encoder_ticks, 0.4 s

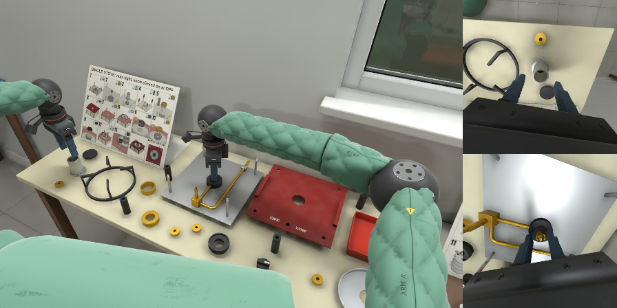R joints 100 -14 -96 81 -80 83 -38, 588 430 65, 0 0 -100, 75 66 0, 29. L joints 49 127 -65 111 109 -73 -10, 321 851 105, 0 0 -100, -6 100 0, 58. Torso joints 457. Base. Camera 68 -67 731, 60 49 -63, 64 -76 2
3181,1888,958,2968,1141,2993,1620,29,2607,3492,1306,3309,3285,1221,1935,58,457,0,0,2048

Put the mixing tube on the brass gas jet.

3158,1889,979,2966,1115,3017,1069,29,2607,3492,1305,3309,3284,1222,1935,58,457,0,0,2048
